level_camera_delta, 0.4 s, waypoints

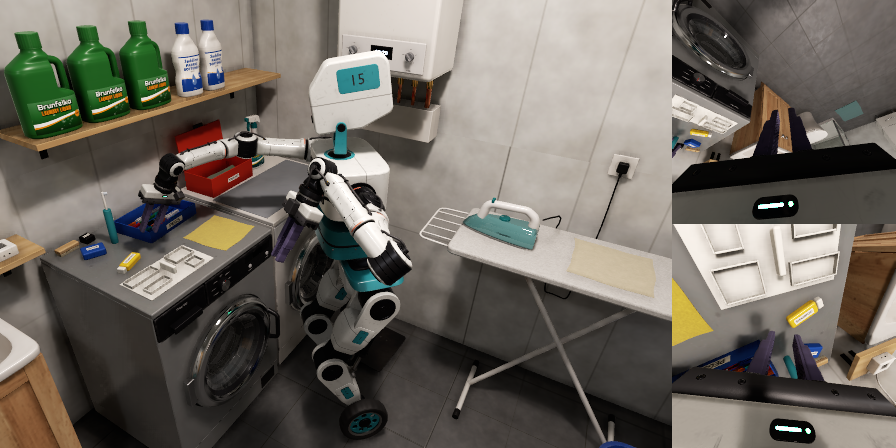R -625 824 1338, -43 90 -6, -68 -36 -63, 34. L -133 694 1005, -44 86 -25, 49 0 -87, 18. Base. Camera 939, 2 51 86, 100 -3 0

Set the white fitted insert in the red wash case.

R500500502500500500500 L499500501500500500500 B500500558
